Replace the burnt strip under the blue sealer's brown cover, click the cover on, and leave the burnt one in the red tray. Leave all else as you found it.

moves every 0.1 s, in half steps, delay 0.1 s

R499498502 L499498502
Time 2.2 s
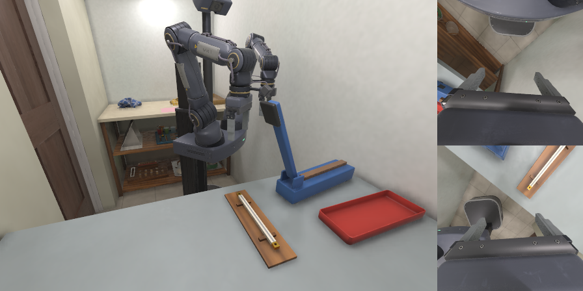C524 R516560409500600500452500412110e462482462 L558564496500600500548500588110e552480570

B501499497
B502497490
L499500502 B504495479
L499500502 B506492468
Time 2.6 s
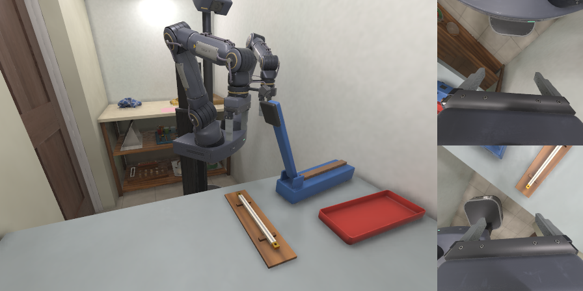C524 R514560407500600500450500413110e461482462 L557564494500600500550500587110e552480569

B507489459
B509487449
B510485442
B512483433
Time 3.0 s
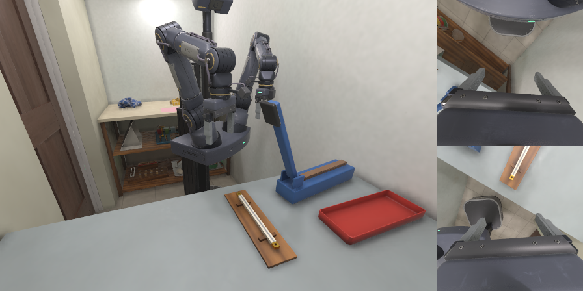C524 R497560400500600500439500420110e454482460 L552564480500600500561500580110e556480557

B512481430
B513480423
B513479421
B514478417
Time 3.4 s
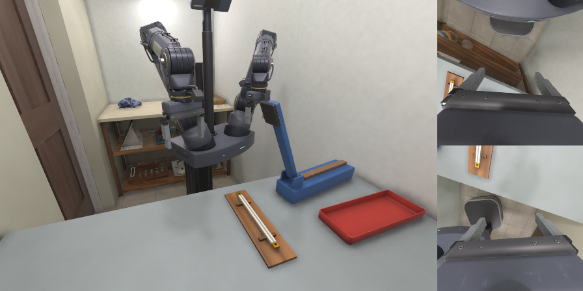C524 R469560392500600500424500435110e439482460 L539564459500600500576500565110e560480533

B514478418
B514479420
B513480422
B513481425
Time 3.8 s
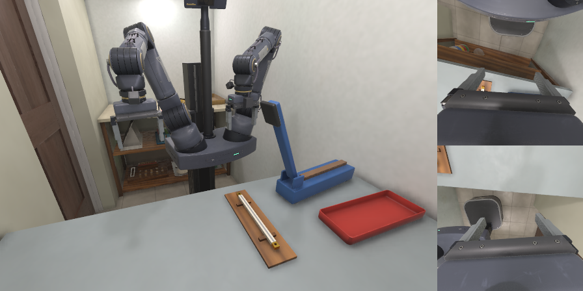C524 R435560390500600500411500455110e423482464 L520564438500600500589500545110e558480506

B512482433
B511484439
B509486446
B507489456
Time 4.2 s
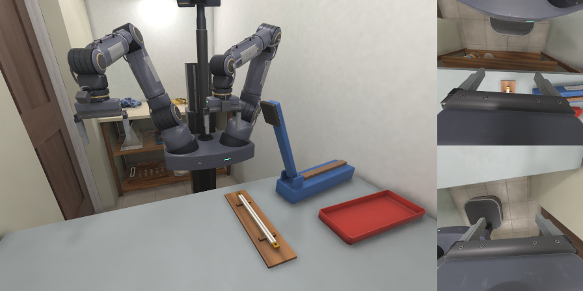C524 R408560395500600500404500474110e411481470 L500564425500600500596500526110e551480483

B506491465
B505493475
B503496485
hold
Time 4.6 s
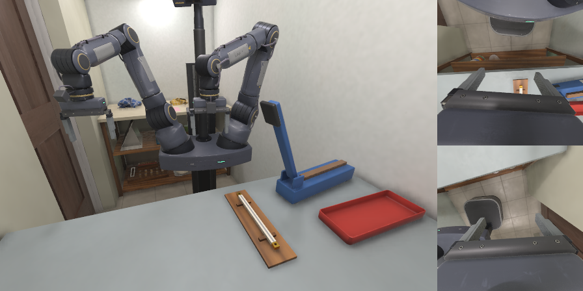C524 R396560399500600500401500483110e404482475 L490564421500600500599500517110e545480472

hold
hold
hold
hold
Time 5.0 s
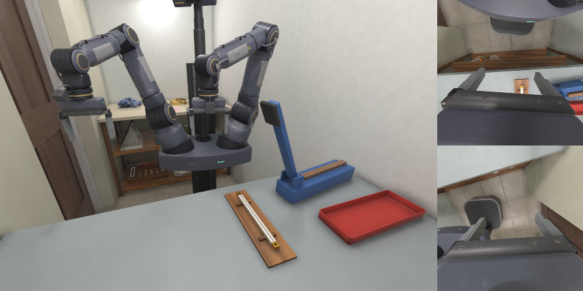C524 R395560400500600500401500483110e404482475 L490564421500600500599500517110e545480471

hold
L522498501500506500460
L546498500500514500460
L574498496500524500460
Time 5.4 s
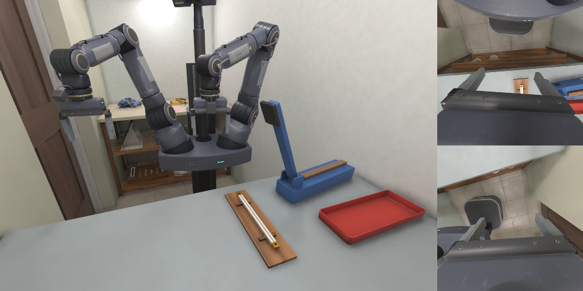C524 R395560399500600500401500483110e404482475 L493564421500600500599500514109e545480472

L594496496500532500460
L605496495500534500460
L606496496500534500473
L605496495500534500500
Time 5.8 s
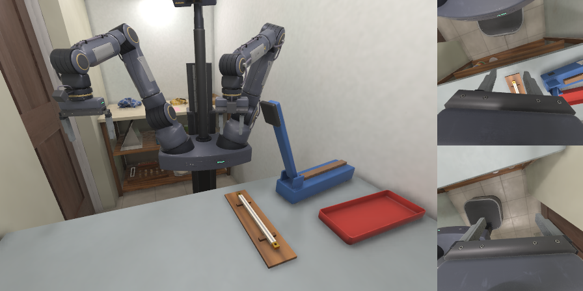C524 R395560400500600500401500483110e404482475 L513563419500600500600500491051e553481480

L608496494498536499500
L608496494498536499500
L608496494498536499500
L606496493500534500500
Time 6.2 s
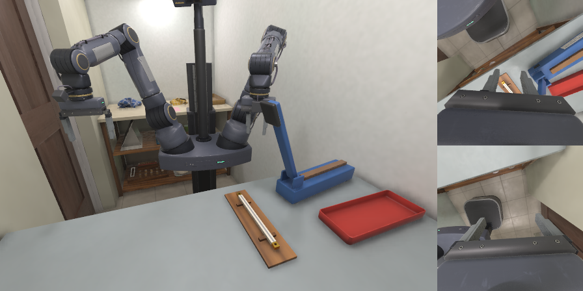C524 R395560400500600500401500483110e404482475 L536563418500600500594500466046e558481489

L604496492501534498500
L604496492500534497500
L609498493498534499500
L609498493498534499500
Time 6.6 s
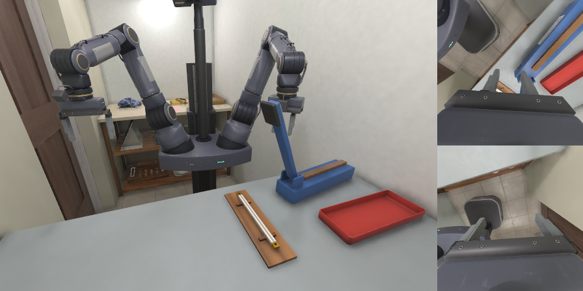C524 R395560400500600500401500483110e404482475 L558562416500600500583500444046e559482491

L609496493500534500500
L603496494501532498500
L606496493500532497500
L604496492498532499500
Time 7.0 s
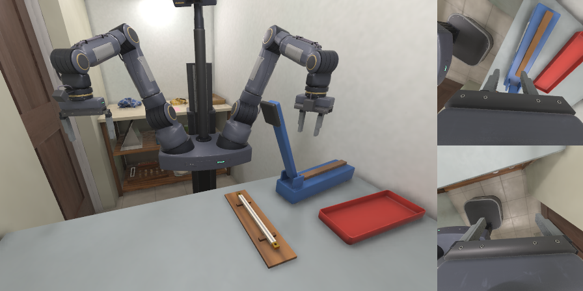C524 R395560400500600500401500483110e404482475 L581562414500600500567501425046e561482487

L596496493498530499500
L579498495498524499500
L564496496498520499500
L541498499500512500500
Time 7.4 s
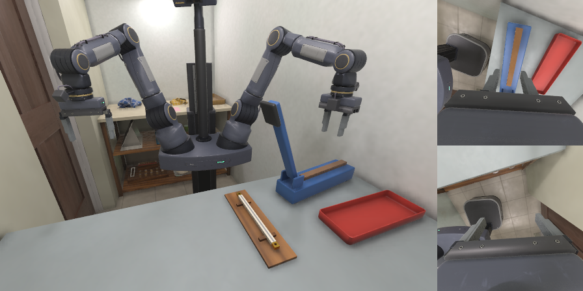C524 R395560400500600500401500483110e404482475 L600561412500600500551500414046e564484480

L523498500501506498500
L510498500
L503498502498502499500
hold
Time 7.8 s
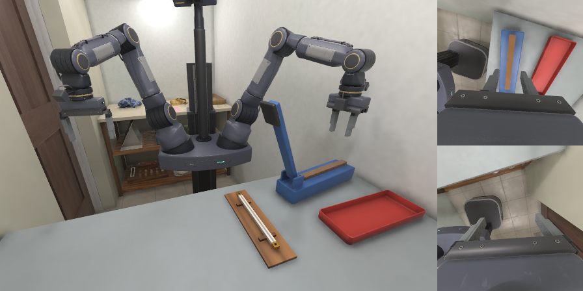C524 R395560400500600500401500483110e404482475 L605561412500600500547500412046e565485477

hold
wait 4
L498496503
hold
hold
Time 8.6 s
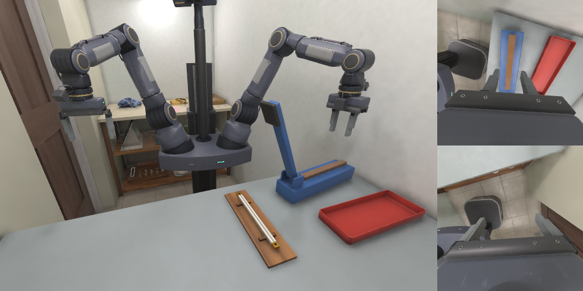C524 R395560400500600500401500483110e404482475 L605561412500600500546500411046e565485478

hold
L483524492
L463550482
L447570474
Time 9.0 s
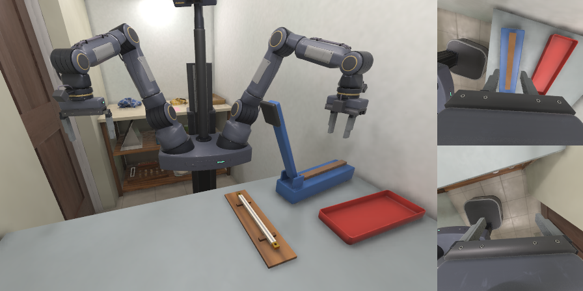C524 R395560400500600500401500483110e404481475 L603564411500600500546500411046e565485477

L441580472
L441584472
L447584474
L468574486
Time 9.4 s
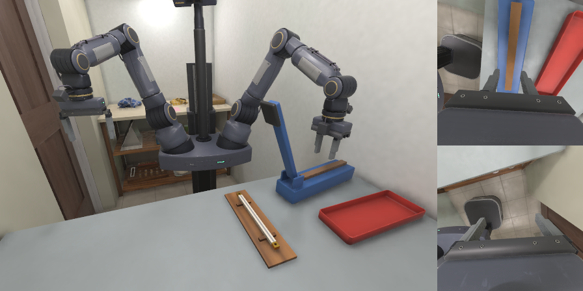C524 R395560399500600500401500483110e404482475 L591582405500600500546500411046e565487471

L485566496
L499550502
L500534503500500500500
L500516503
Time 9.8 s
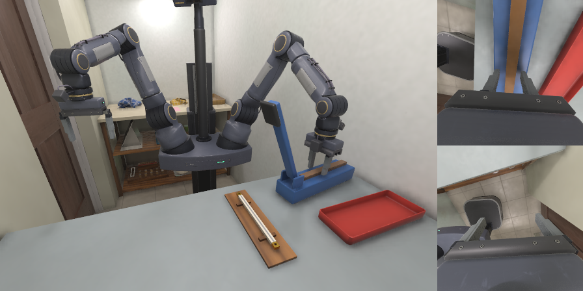C524 R395560400500600500401500483110e404482475 L588595403500600500546500411046e567490464

hold
hold
hold
L500498500500500500460
L500498500500500500460
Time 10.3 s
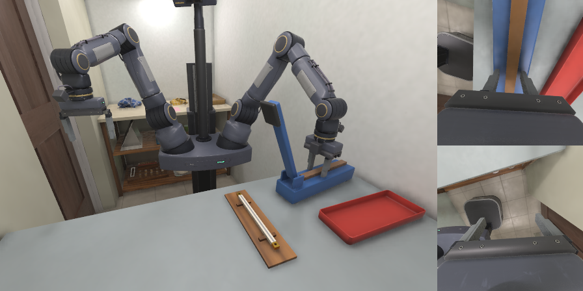C524 R395560400500600500401500483110e404482475 L588596403500600500546500411046e567490463

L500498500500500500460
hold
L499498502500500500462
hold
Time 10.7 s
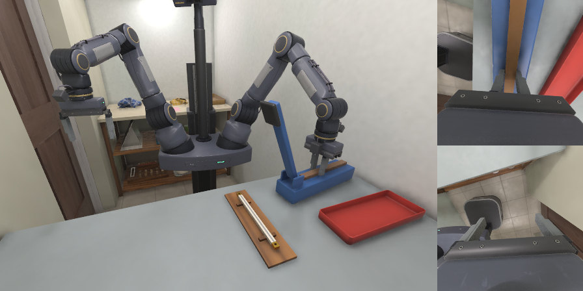C524 R395560400500600500401500483110e404482475 L588596403500600500546500411023e567490462

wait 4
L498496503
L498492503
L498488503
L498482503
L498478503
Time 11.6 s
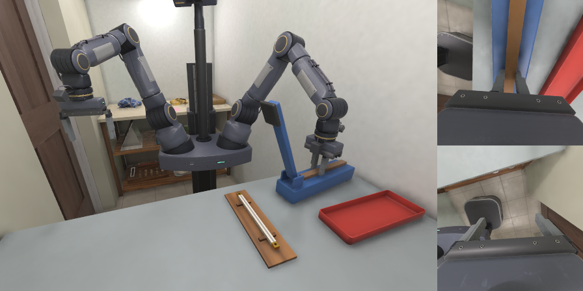C524 R396560399500600500401500483110e404482475 L588595403500600500546500411022e567490463

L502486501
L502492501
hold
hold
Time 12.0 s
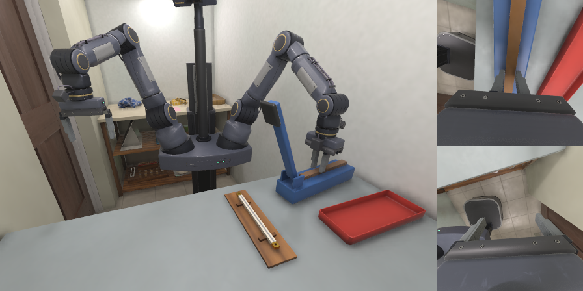C524 R395560400500600500401500483110e404481475 L588592403500600500546500411020e566489464

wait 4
L499498502500500500538
hold
hold
hold
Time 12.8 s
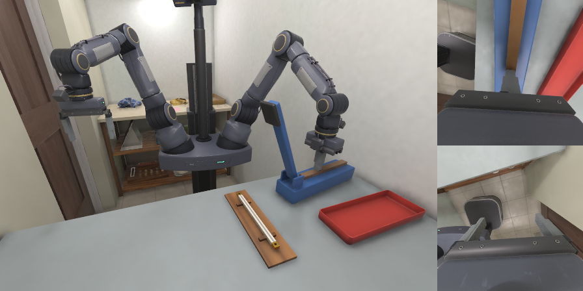C524 R395560400500600500401500483110e404482475 L588592403500600500546500411000e566489464

hold
hold
hold
hold
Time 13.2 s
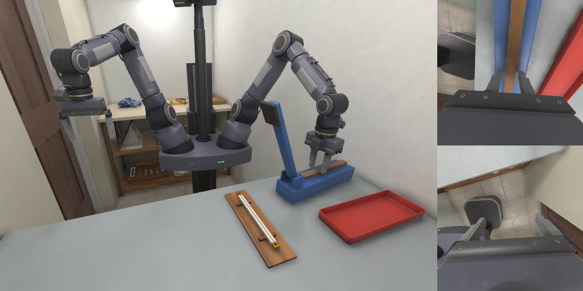C524 R395560400500600500401500483110e404482475 L588592403500600500546500411038e566489464

L502502501
L502508501500502500500
L500514500
L499516502
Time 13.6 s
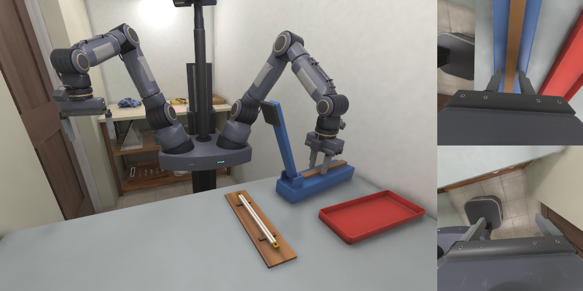C524 R395560400500600500401500483110e404482475 L588594403500600500546500411038e567490464

L499512502
hold
hold
hold
L500498503500502500462
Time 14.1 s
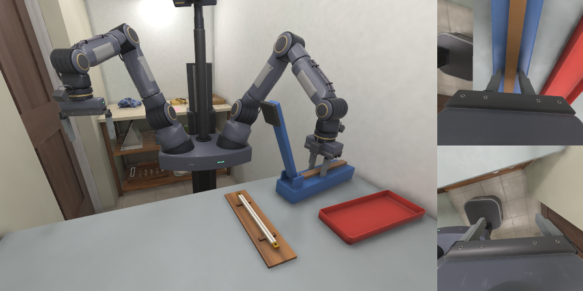C524 R395560400500600500401500483110e404482475 L588596403500600500545500411038e567490462

hold
hold
hold
hold
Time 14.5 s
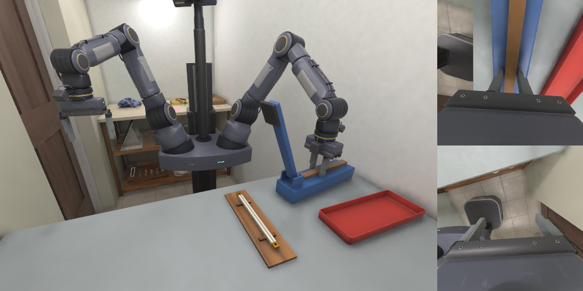C524 R395560400500600500401500483110e404482475 L588596403500600501545500411024e567490462

hold
L499490502
L499476502
L504462491
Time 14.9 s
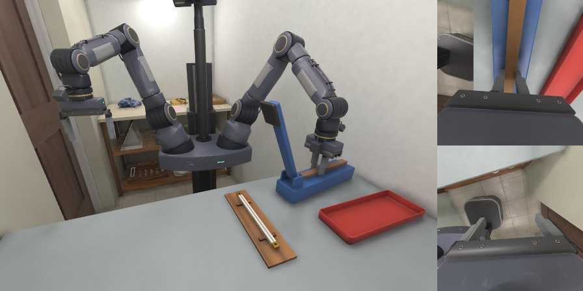C524 R395560400500600500401500483110e404482475 L588595403500600501545501411022e567490463

L513452473498502499500
L522462449500506500500
L533484424500508500500
L534520426500508500500
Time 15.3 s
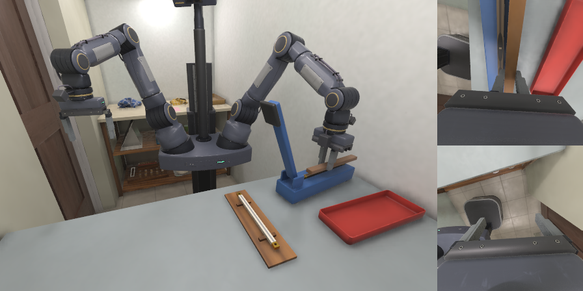C524 R395560400500600500401500483110e404481475 L591586395500600501542501409022e567491462

L527554442497506500500
L516572469497504500500
L507574488
L501562498
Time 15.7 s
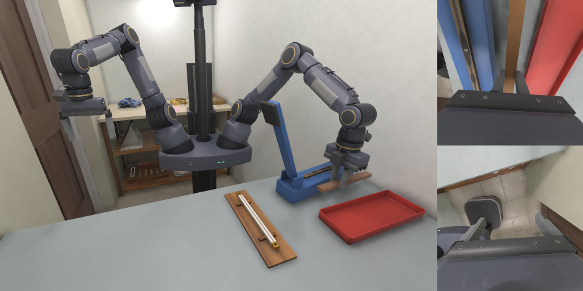C524 R395560400500600500401500483110e404482475 L596598384500600500539500408022e571500449

L499546502
L500536503
L500528503
L500520503
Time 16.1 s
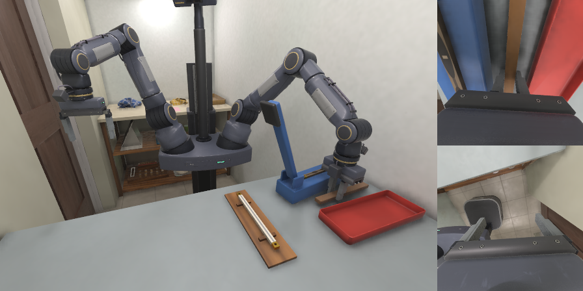C524 R395560400500600500401500483110e404481475 L596608384500600500539500408022e573504444

L499508502
hold
hold
L499498502500500500511
hold
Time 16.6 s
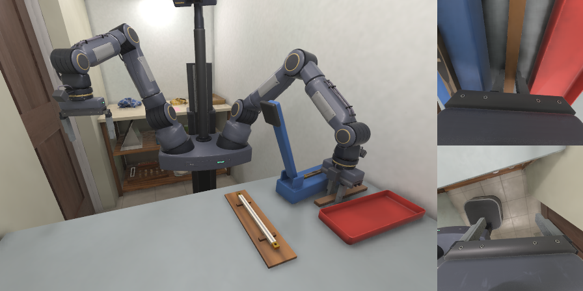C524 R395560400500600500401500483110e404481475 L596610384500600500539500408022e573505444

hold
hold
L500484503
L500456503
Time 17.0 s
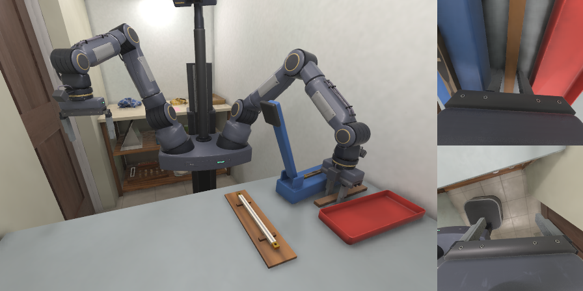C524 R395560400500600500401500483110e404481475 L596610384500600500539500408033e573505443

L500430500
L500416500
L501408506
L502408514
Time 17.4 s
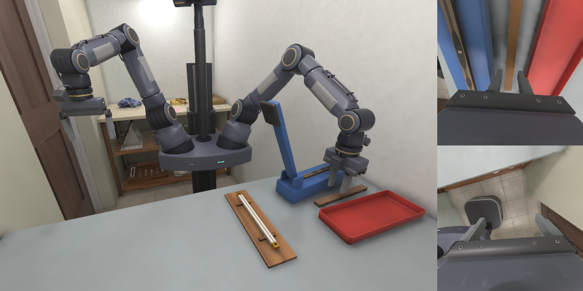C524 R395560400500600500401500483110e404481475 L596597384500600500539500408033e571500448

L507412528500498500500
L512420547500496500500
L519432565500494500500
L522440580500494500500
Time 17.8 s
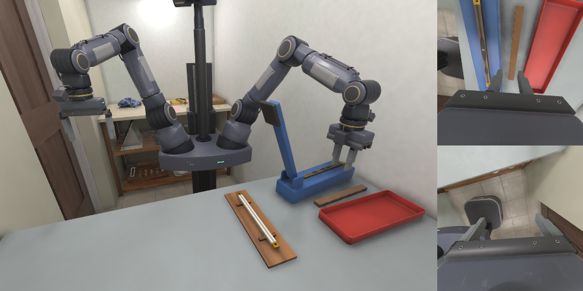C524 R395560400500600500401500483110e404482475 L598579389500600499540500408033e569493458

L521450581502494501500
L520458573502494501500
L515468557501494498500
L508478539
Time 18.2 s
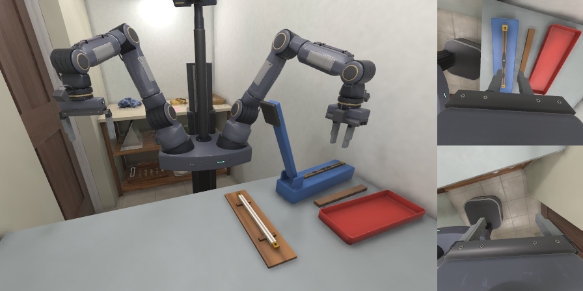C524 R395560400500600500401500483110e404482475 L602568406500600499544500410033e567487473

L505486524
L504494511
L502498504
hold
